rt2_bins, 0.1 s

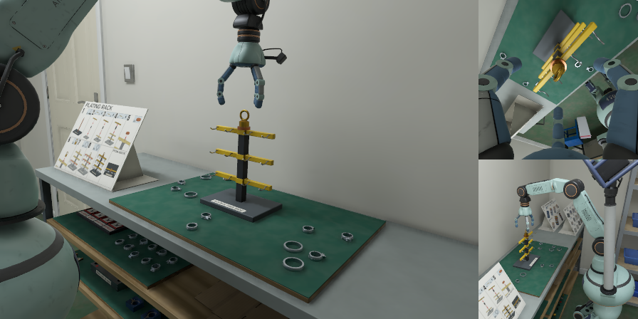R 530 -51 315, 0 1 -100, -99 -17 0, 112, tips 0 -66 147, 55 32 147, -55 31 147. Base. Camera -156 -604 356, 75 62 -23, 64 -76 4

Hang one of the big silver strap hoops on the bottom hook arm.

0 128 128 130 128 128 128 82 128 130 128 126 127 128 130 126 128 128 128 128
